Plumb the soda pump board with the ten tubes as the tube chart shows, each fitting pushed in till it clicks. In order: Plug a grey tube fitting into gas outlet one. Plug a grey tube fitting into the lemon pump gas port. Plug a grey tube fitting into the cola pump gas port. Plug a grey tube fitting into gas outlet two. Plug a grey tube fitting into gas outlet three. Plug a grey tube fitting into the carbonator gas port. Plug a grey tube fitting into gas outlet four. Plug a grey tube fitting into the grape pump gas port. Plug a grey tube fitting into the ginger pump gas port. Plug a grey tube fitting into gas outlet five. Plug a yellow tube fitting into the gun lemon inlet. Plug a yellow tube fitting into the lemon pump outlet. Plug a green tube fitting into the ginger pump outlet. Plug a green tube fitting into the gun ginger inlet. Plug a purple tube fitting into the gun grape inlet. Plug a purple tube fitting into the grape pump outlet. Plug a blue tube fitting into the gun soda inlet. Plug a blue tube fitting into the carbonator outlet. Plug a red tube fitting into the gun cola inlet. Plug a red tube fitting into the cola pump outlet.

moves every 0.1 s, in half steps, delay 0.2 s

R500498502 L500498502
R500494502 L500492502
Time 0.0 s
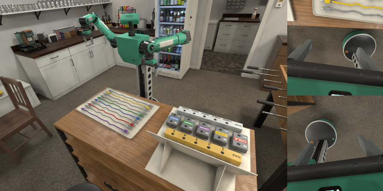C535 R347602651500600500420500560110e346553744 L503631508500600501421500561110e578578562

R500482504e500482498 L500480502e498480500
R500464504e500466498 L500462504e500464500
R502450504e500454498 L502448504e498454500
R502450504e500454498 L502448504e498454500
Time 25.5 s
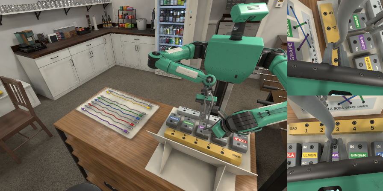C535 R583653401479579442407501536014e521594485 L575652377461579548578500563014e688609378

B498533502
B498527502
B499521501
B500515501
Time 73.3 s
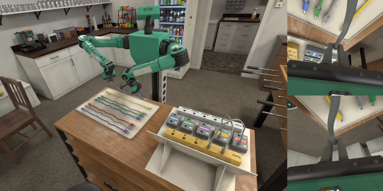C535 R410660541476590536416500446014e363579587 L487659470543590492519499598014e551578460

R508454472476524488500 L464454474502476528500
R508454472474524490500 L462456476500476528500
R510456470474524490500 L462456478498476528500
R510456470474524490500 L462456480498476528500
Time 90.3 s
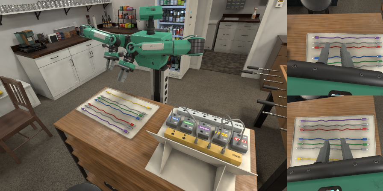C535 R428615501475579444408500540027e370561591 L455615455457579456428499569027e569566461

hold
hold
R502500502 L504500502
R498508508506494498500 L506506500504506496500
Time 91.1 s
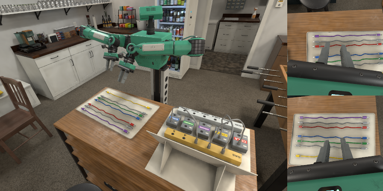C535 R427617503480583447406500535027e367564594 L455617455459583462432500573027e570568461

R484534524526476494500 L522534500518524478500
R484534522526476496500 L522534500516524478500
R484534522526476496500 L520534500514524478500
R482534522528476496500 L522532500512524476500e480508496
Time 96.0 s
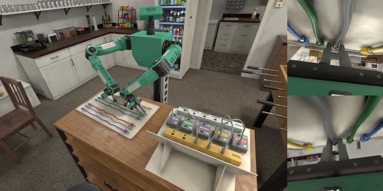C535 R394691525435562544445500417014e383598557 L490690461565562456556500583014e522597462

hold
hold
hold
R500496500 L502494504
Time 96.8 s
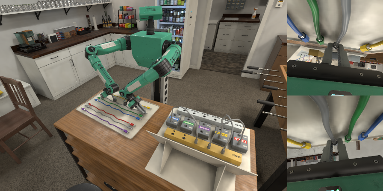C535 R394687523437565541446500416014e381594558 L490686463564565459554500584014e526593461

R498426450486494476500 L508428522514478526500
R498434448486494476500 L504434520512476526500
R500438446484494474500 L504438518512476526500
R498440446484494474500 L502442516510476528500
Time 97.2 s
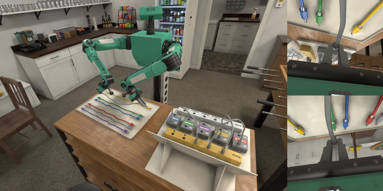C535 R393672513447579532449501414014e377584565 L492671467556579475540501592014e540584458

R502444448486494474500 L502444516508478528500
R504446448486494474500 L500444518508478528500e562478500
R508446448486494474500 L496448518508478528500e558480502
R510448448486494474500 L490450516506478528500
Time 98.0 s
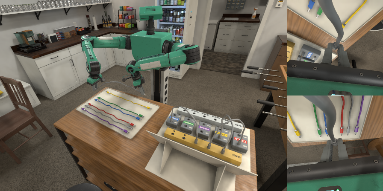C535 R396649489480597510457500410014e374579571 L489649473523597498508501600014e566576458

R528454454488494474500 L474454512500478528500
R530456456488494474500 L472454510498478528500
R532458458488494474500 L468456508496478528500e522488506
R534456460488494472500 L466456508494478530500e520488506
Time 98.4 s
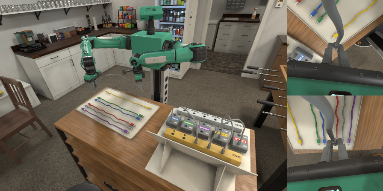C535 R402640479499600501462500408014e376580568 L484639475502600500490500600014e574574459

R536456462488494472500 L466456506494478530500e516490506
R538456464488494472500 L464456502494478528500
R540458466490494472500 L464458500492478528500
R542460468490494472500e516508478 L462458496490478528500
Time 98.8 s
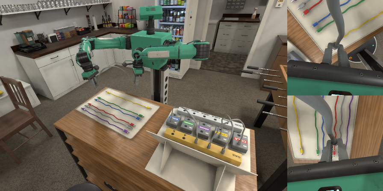C535 R409630470519598493466500406014e377582565 L476630476481598495474500597014e578571461

R542458472490494472500 L460458494488478528500
R542456476490494474500 L460458494488478528500
R542458478492494472500 L458458490486478526500
R542462482492494472500 L460458488486478524500
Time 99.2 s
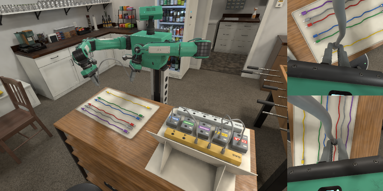C535 R418622463538592488470500405014e380583562 L468622475463591483458500591014e579569461

R538464486492494474500 L462462486486480522500
R534468490492496478500 L468468488488484520500e484486502
R528474494494496484500 L476476490490488516500
R518482496496498488500 L484482494492490510500
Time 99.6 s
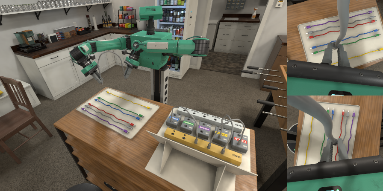C535 R426614459555582485474500403014e382587559 L460614471452582469446500584014e575566462

R510490500
R502496502500500498500 L498496500498498502500
R500498504 L500498502
hold
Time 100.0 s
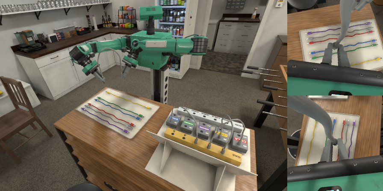C535 R428612458560579484475500403014e382588558 L458612470450579464442500581014e574565462

hold
hold
L500498504
R500500506
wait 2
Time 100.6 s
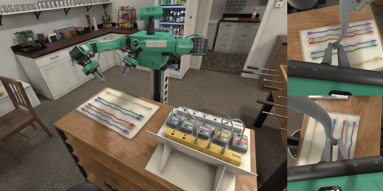C535 R428612458560579484475500403014e382588558 L458612470450579464442500581014e574565462

hold
B500502500
B500507501
B499516501
B498525502
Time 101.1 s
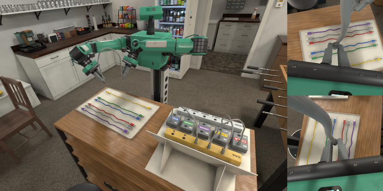C535 R428612459560579484475500403014e383588558 L458612470450579464442500581014e575565461

B498533503
B498541504
B497548505
R502498500 B497554505
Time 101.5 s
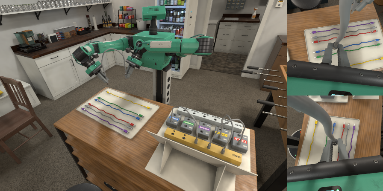C535 R439612452560579485476500403014e395588550 L469612464450579463441500581014e588565455

B497559506
B496563506
B495567507
B496570507
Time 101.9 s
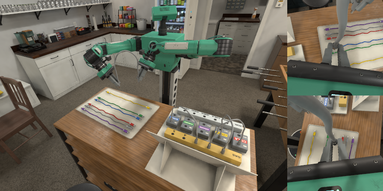C535 R462612439560579486477500403014e417588535 L491612451451579463440500580014e611565444

B496572507
B496573507
B495572507
B495571507
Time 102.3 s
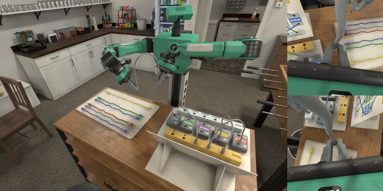C535 R491612423560579487479500402014e445588518 L521612436451579462438500579014e641565431

B496567506
L498496506 B496564506
B496559506
B497554506
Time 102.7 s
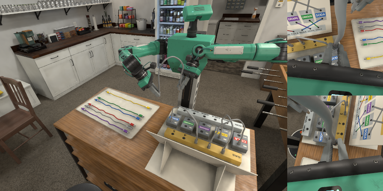C535 R521612407560579488481500402014e471588502 L550612421452579461437500577014e669565418

B498548505
B498541504
B498533503
B498524502
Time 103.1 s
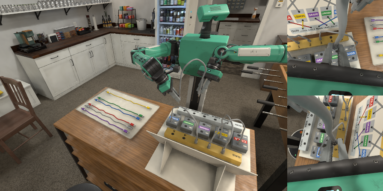C535 R543612396561579489483500401014e491588491 L572612410453579460436500576014e690565410

B499516501
hold
hold
hold
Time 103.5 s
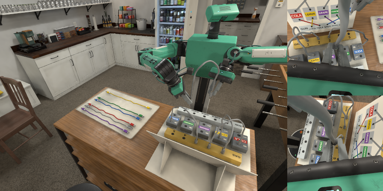C535 R552612392561579489483500401014e498588487 L581612406453579460435500576014e697565407

hold
hold
hold
R500498504
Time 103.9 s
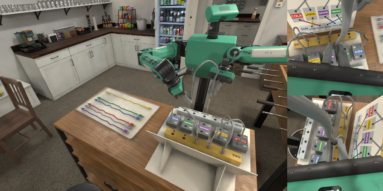C535 R551612392561579489483500401014e498588487 L580612406453579460435500576014e697565407

hold
hold
hold
hold
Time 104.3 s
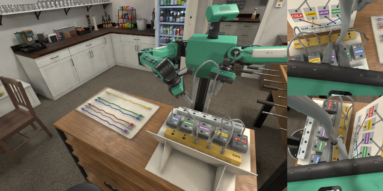C535 R552612392561579489483500401014e498588487 L580612406453579460435500576014e697565407

R500522502 L500522502
R500548500 L498548500
R498574500 L496574498
R498584498e498542498 L496586498e488542484
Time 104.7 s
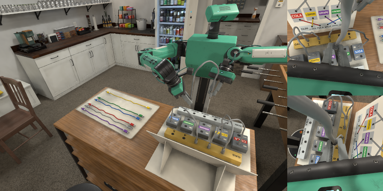C535 R552616392561579489483500401014e497591487 L580615406453579460435500576014e696568406

R498592500e500542498 L498594500e488546484
R500592502500500502500 L500594502e484546486
R500592504 L500594502e486550486
R500592502 L500594500e488556486
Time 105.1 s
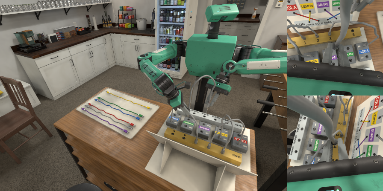C535 R551634391561579490483500401014e496600488 L580634405453579460435500576014e694577403

R500592502 L500594500e484556488
R500592502 L500592502e482554490
R500584504 L500584502500502500500e488550492
R500570502 L502572502
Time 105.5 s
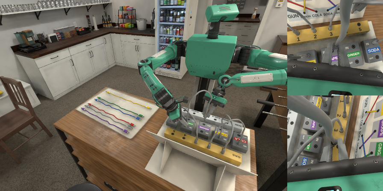C535 R551654391560579490483500401014e497610488 L579654405453579460435500576014e691588401

R500552504 L500552504
R500536504 L500536504
R500516504 L500518502
hold
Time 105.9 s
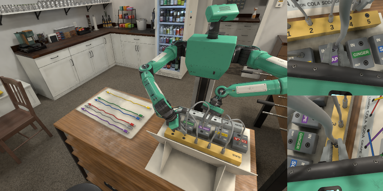C535 R551668391560579490483500401014e498617488 L579668405452579461436499576014e690596400

R500498502
hold
hold
hold
hold
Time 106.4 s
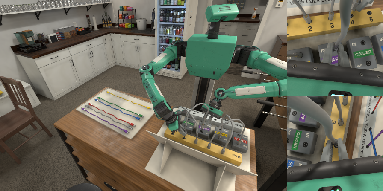C535 R551670391560579490483500401014e498617488 L579670405452579461436499576014e690597400

R496504504 L500506502
R492510506 L502514502
R494512504 L502516502
R498512502 L500516502
R500516504 L500518502
R500520504500500502500 L500520502500500498500e488506498
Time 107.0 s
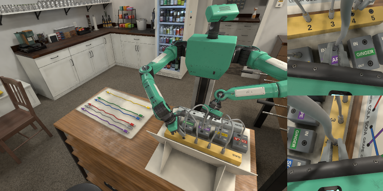C535 R550672391560579489483500401014e499619488 L579673405452579461436499576014e689599400

R500522504 L500522502
R498528504502500504500 L500526502502500496500
R498528504 L500530502
R498528504502500504500 L502528502
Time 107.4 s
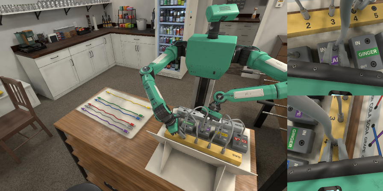C535 R550676391560579489483499401014e499621488 L579677405453579460436500577014e688601400

R498526504
hold
hold
R496526504e506500494
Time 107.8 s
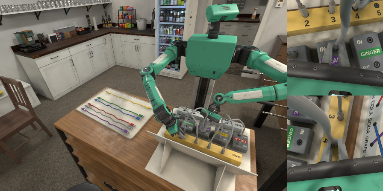C535 R550677391560579489483499401014e500622488 L579679405452578460436500577014e688602400

R496530504
hold
hold
R496534504
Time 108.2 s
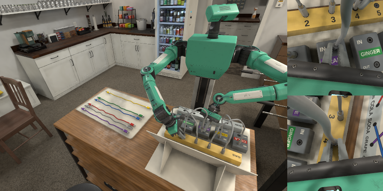C535 R550677391560579489483499401014e500621488 L579679405452578460436500577014e688603400

R496536504504500508500
hold
hold
L500518502
hold
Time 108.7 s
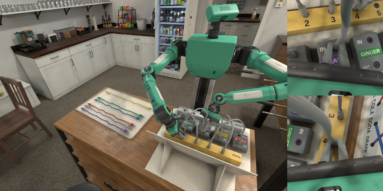C535 R550678391559580489483499401014e501621487 L579679405452578460436500577014e688603400

R496524504 L500516502
R496510504502500500500 L500506502502500496500
R496498504502500498500 L500496502500500498500
R496494504 L500494502
R498494504500502500500
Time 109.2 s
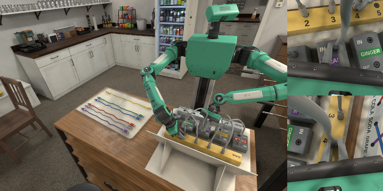C535 R550678391560579490483500401014e500622488 L579679405453579461436500577014e688602400

hold
hold
hold
R500496504 L500498504500500500500
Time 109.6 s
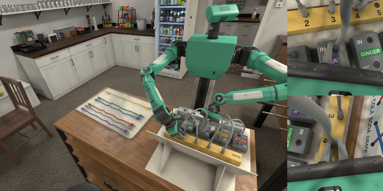C535 R550678391560579489483500402014e499621488 L579679405453579461436500577014e688602400

hold
hold
hold
R500498504
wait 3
R500498504500500500513 L500498502500500500513
hold
hold
R500498502
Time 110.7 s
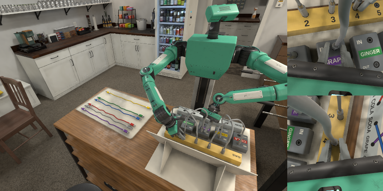C535 R550678391560579489483500402027e499621488 L579679405453579461436500577027e688602400

hold
R490490504 L508490508
R476476506 L518478518498500500500
R464458508 L526458526
R460442510 L528442528
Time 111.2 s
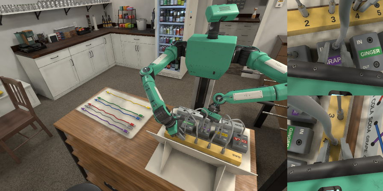C535 R549677391560579490483500402027e498620489 L580678405453579461436500576027e690601400

R470426510 L524426524e526458506
R482414506e490456500 L514414516e520446506
R492408502e494452496 L506406508e514442506
R496404502e498454494 L502404506500498502500e512444508
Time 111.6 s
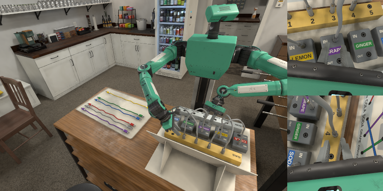C535 R542664393560579489482500402027e494613491 L586664410453579460436500577027e696593401

R496404504e500458494 L502404506e514446510
R496404504e502456494 L502404504e512446512
R498406504e504454494 L502404504
R498406502e508456490 L502404506e504470510
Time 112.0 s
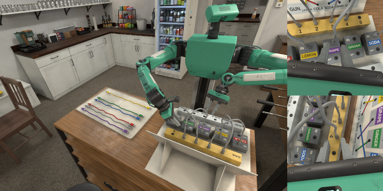C535 R541644393560579490483500402027e493603491 L587644411452578460435500576027e699581404

R500408502e510458490 L502408506e510458514
R500412502e512460490 L502412504502500500500e508452516
R500424504e512466490 L500422502e506460514
R500440504e512472492 L500440502
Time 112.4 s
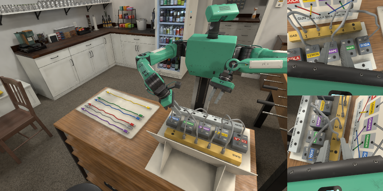C535 R540625393560579490483500402027e494594490 L587625411453578460435500576027e702571407

R502466502 L500466502
R500486502 L498484502
R500498502
hold
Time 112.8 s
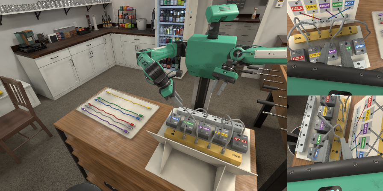C535 R540614393560579490483500401027e495589490 L587615411453579460435500576027e703567408

R500498504
B500497500
B501491499
B502483498
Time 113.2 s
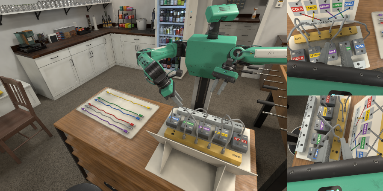C535 R540615393560579490483500401027e495589490 L587614411453579460435500576027e702567408

B503474497
B503466497
B504459496
B505452495
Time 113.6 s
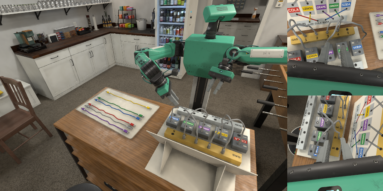C535 R532615396560580489482500402027e485589495 L579615414452579461436499577027e691567412

B506446495
B506441495
B507437494
B507433493
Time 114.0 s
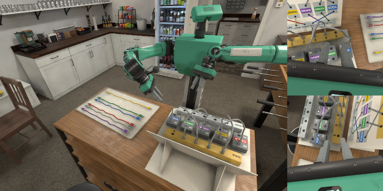C535 R510614406560579489481500402027e463589506 L557614424452579461437500577027e669567420

L500498504 B507429492
B507428492
B507428493
B507428493
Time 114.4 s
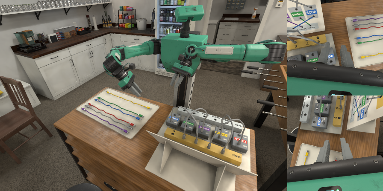C535 R480615420559579487479500402027e435589521 L528615437451579462438500579027e640567431

B507429493
B507432493
B507435494
B506440494
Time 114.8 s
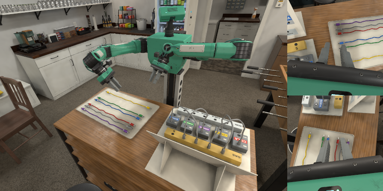C535 R450614436559579486477500403027e407589537 L498615451451579463440500580027e610567443

B506445494
B505451495
B504458496
B503465497
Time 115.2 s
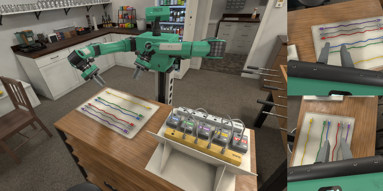C535 R424614449559579485475500403027e385589550 L473614464450579464441500581027e586567452

B503473497
B502481498
B501489499
hold
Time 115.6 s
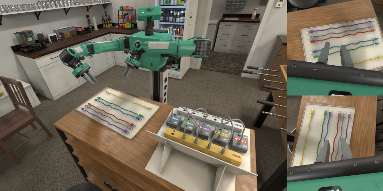C535 R411614457559579484474500403027e374589557 L459614471450579464442500582027e574567458

hold
hold
hold
hold
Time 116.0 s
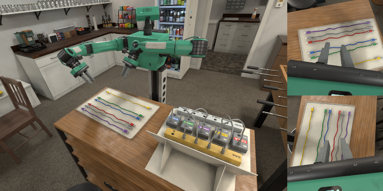C535 R410614457559579484474500403027e373589558 L458615471450579465442500582027e573567458

hold
hold
hold
R492508504502502506500 L504508500504506494500
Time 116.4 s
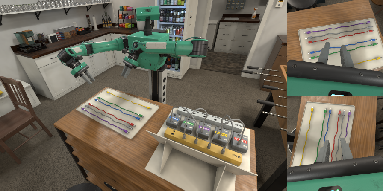C535 R410615457559579484474500403027e373589558 L458615471450579465442500582027e573567458

R480518506504504514500 L508518496508512488500
R470526508506504522500 L512526492512516482500
R466530508506504526500 L514532490514520478500
R466534510508506528500 L514536488514522476500
